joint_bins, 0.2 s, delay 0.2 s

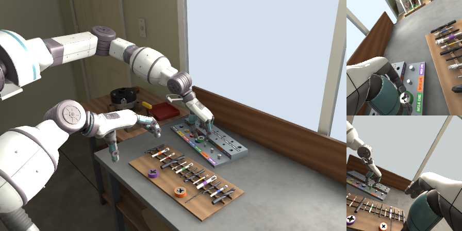R joints 93 34 -73 126 -134 53 -134, 578 162 282, 12 38 -92, 58 72 37, 119, tips 21 -14 152, 30 130 154, 6 130 154. L joints 53 88 -50 99 76 -37 11, 624 614 74, -4 3 -100, -100 9 4, 15, tips 21 -34 153, 23 -83 154, 9 -56 78. Torso joints 475. Base. Camera 1068 -556 790, -40 81 -44, 91 42 -5

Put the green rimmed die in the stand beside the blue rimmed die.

128 128 128 128 128 128 128 255 128 128 128 128 128 128 128 128 128 128 127 128 126 129 130 126 0 128 128 128 128 128 128 128 128 128 128 128 128 128
